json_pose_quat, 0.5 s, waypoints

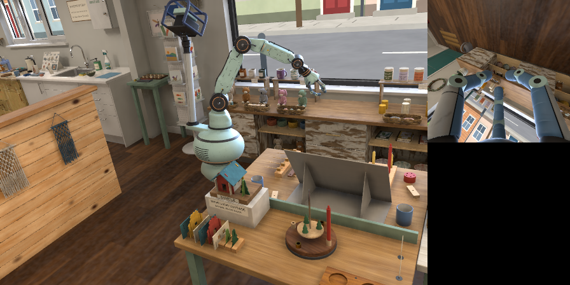R 395 -490 254, 37 -43 -82, 37 88 -30, 29, tips 0 -22 147, 19 11 146, -20 11 147. Base. Camera -1575 -1476 987, 63 65 -42, 66 -74 -14
{"arm": {"position": [0.395, -0.490, 0.254], "rotation": [0.227, 0.148, 0.943, -0.195], "gripper": 0.029, "thumb": [0.000, -0.022, 0.147], "index": [0.019, 0.011, 0.146], "middle": [-0.020, 0.011, 0.147]}, "base": [0.000, 0.000, 0.000]}

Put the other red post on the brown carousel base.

{"arm": {"middle": [-0.019, 0.011, 0.147]}, "base": [0.108, -0.039, -0.218]}
